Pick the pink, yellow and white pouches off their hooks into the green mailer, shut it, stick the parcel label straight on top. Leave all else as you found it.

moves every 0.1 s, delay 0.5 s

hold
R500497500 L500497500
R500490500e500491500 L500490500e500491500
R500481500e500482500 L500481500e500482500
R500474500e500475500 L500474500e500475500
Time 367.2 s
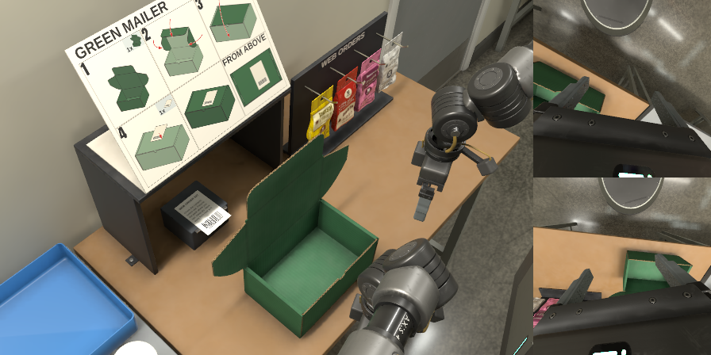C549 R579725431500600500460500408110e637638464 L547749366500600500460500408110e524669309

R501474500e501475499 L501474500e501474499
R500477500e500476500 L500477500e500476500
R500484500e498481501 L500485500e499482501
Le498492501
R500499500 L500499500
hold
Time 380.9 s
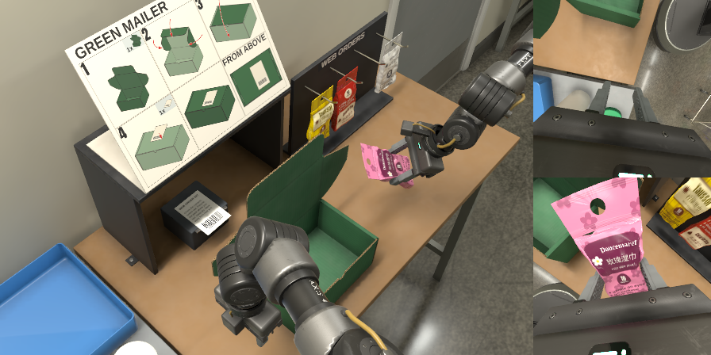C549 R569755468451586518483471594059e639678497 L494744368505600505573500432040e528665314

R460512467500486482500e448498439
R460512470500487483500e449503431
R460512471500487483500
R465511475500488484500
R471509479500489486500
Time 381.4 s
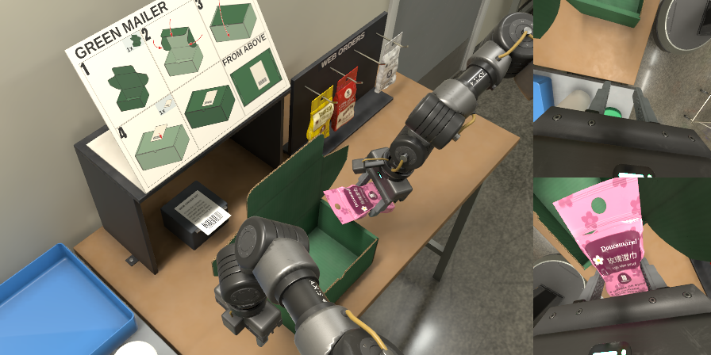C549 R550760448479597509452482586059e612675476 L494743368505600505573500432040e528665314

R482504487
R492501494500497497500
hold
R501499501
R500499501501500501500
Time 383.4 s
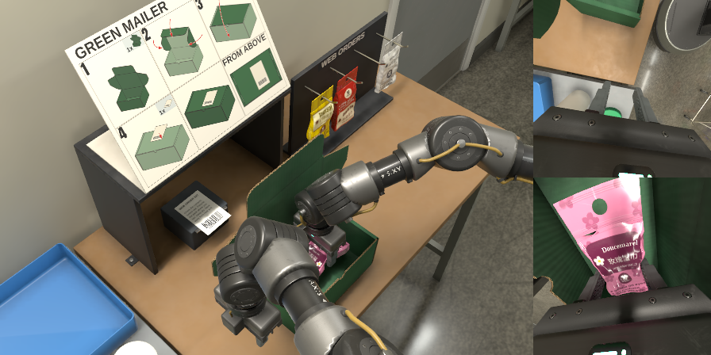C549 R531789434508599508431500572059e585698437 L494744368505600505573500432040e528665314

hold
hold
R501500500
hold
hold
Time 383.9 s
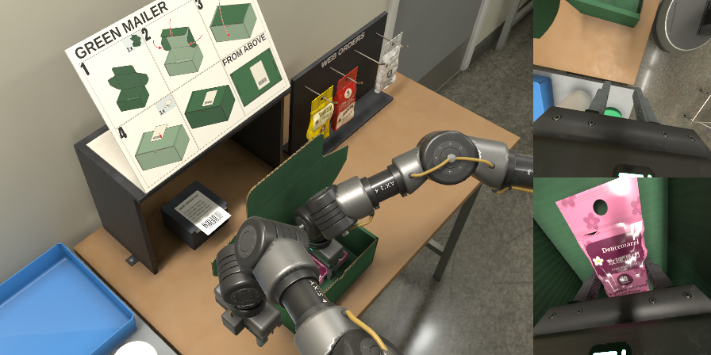C549 R531795433508599508431500572085e584702436 L494743367505600505573500432040e528665314

R500500500
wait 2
R500489500
R500477500
R500463500
R501457499500501501500
R501455498500504505500
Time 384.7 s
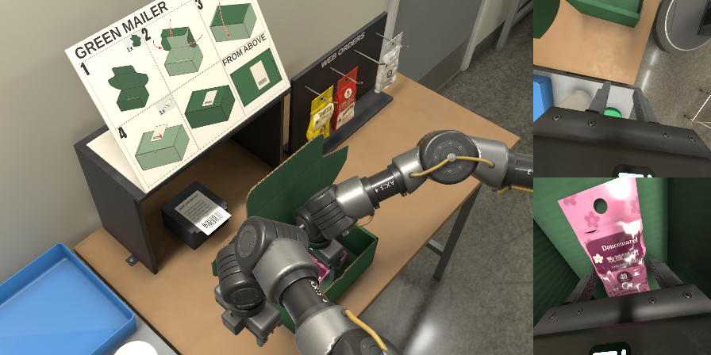C549 R531795434508599508431500572087e584702436 L494744367505600505573500432040e528665314

R501456496500508510500
R502456497499511515500
R504457498499513517500
R511461505499513518500
R518468511500514518500
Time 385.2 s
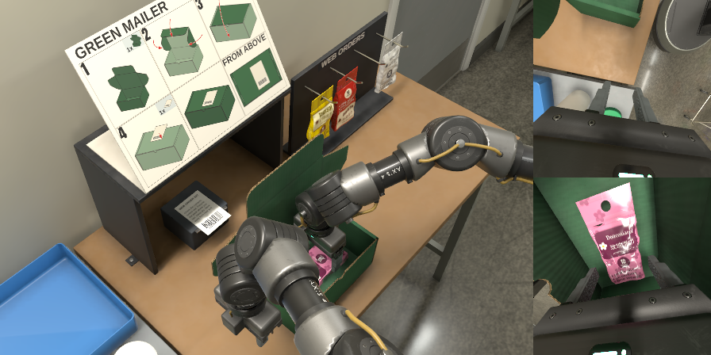C549 R531777433504600508433497574087e586691438 L494744367505600505573500432040e528665314

R525479520500514518500
R529488524500514518500
R531495527499513517500
R531495527499513518500
R532495528499513518500
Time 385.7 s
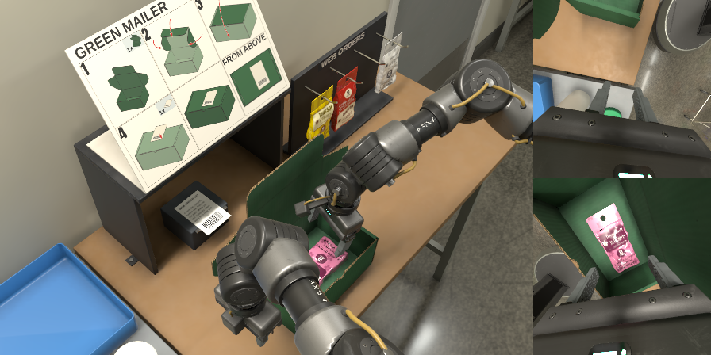C549 R536759435478597510453481586087e599676458 L494744367505600505573500432040e528665314

R531495528500513517500
R530496530500513517500
R529496532500514517500e528500522
R526497535500514518500e527502521
R522497538500514518500
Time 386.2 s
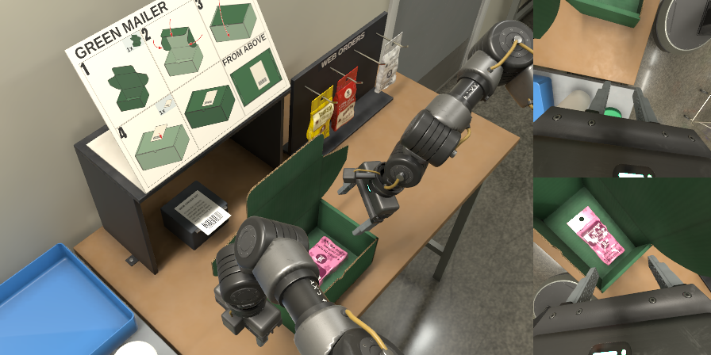C549 R549756446455588515478472593087e616674480 L494744368505600505573500432040e528665314

R516499541500514518500
R510500543500514518500
R501502545500514518500
R494503545500513518500
R488504544500513518500
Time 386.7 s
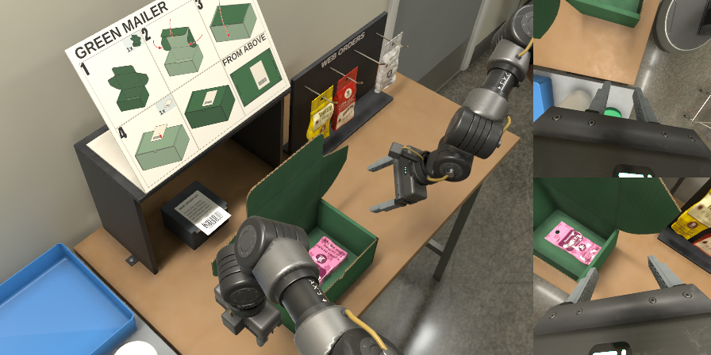C549 R562754464435570529510471595087e630676491 L494744367505600505573500432040e528665314

R484505543501513518500e517533516
R481505541501514518500e515534512
R479505540500514518500e518533512
R478506537500513517500e512523508
R478506535500513517500e494503498
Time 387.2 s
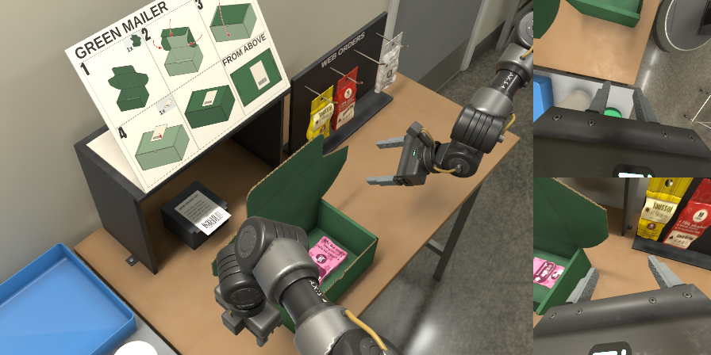C549 R561755484425550544539479590087e641689501 L494744368505600505573500432040e528665314

R478505529501512517500e476493490
R479503523501510516500
R484501514501507511500
hold
hold
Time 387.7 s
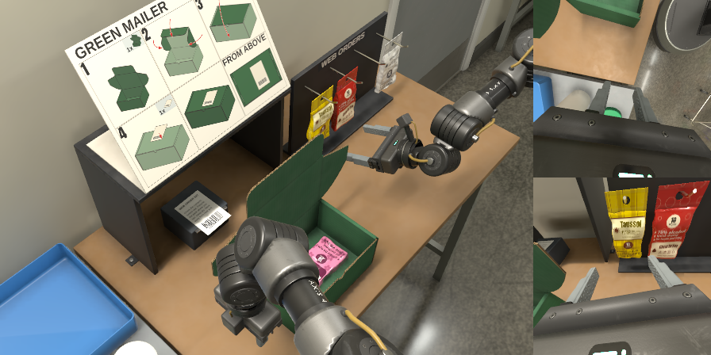C549 R552758501426531560560491579087e645700505 L495743368505600505573500432040e528665314

hold
hold
hold
hold
hold
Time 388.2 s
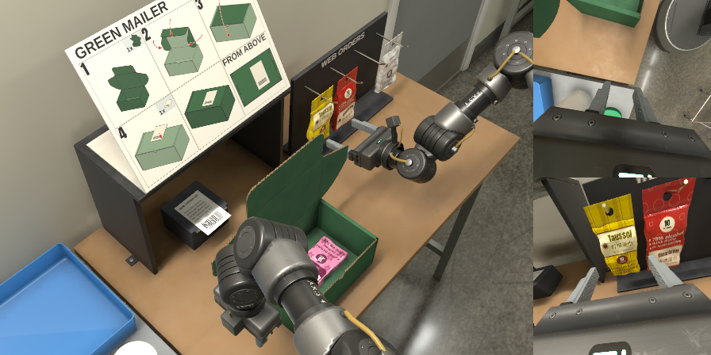C549 R547759508429519568569500572087e637699502 L494743368505600505573500432040e528665314

R499500500
R499500499
hold
hold
hold
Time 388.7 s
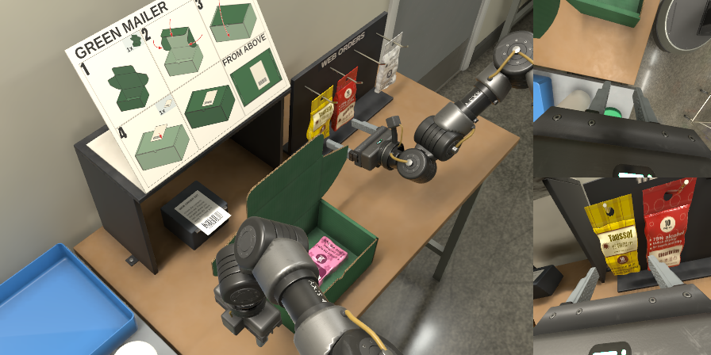C549 R546759508429519567569500573087e637698501 L494744368505600505573500432040e528665314

R493502507
R484505514
R476507520
R475507521
R476506521e493514498
R480505519e499517501
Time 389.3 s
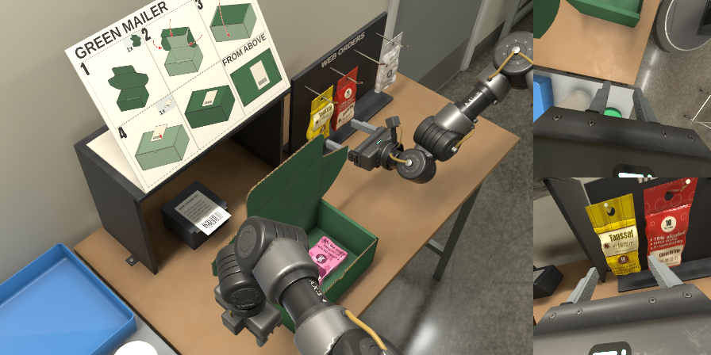C549 R546759508429519567569500573087e636699501 L494743367505600505573500432040e528665314

R485504515e501517502
R490502511e501509501
R494501505
hold
hold
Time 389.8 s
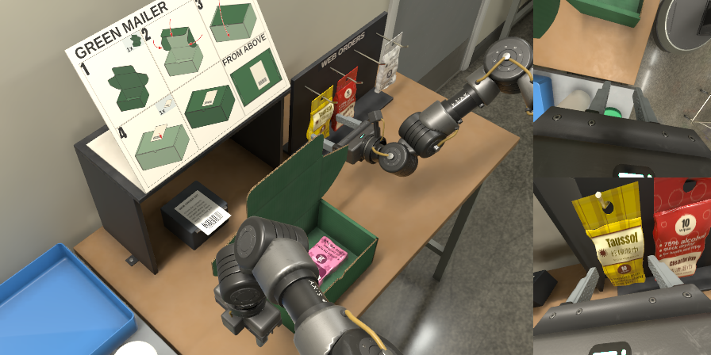C549 R535762517429519568569500573087e632704500 L494744367505600505573500432040e528665314

R500499500500500500470
hold
Re503505502
hold
hold
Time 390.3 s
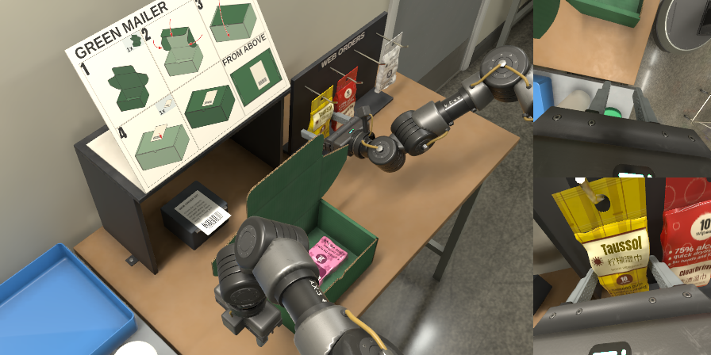C549 R532763520429519567569500573087e631706500 L494744367505600505573500432040e528665314

hold
hold
hold
hold
hold
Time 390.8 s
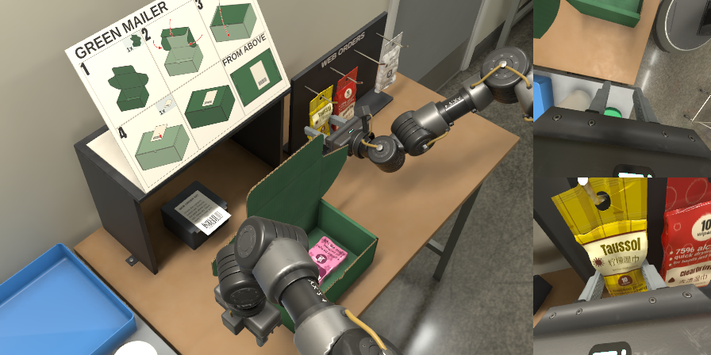C549 R532763520429519567569500573059e632708500 L494744368505600505573500432040e528665314

R501499501
hold
hold
R501500500
hold
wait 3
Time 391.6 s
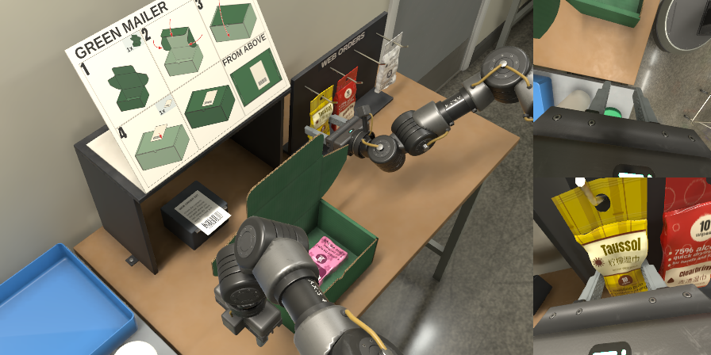C549 R532763521429519567569500573059e632708500 L494744368505600505573500432040e528665314

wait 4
R504498496
R508497492
R513497488
R515496486
R518491483
R520485480500499500500
R522485478500496495500
